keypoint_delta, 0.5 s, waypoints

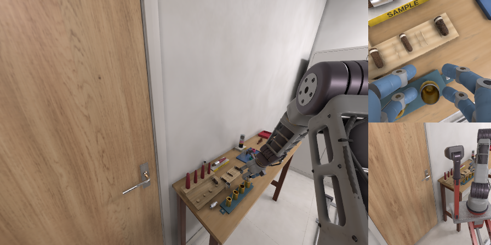R 375 538 580, -8 90 44, 98 -1 21, 34, tips 18 -25 147, 18 25 147, -18 26 147, -18 -26 146. Base. Camera 617, 0 34 94, 100 0 0

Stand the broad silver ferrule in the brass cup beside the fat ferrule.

R471460501502499499494501497t500501500i500500500m500499500r500501500 B501499500
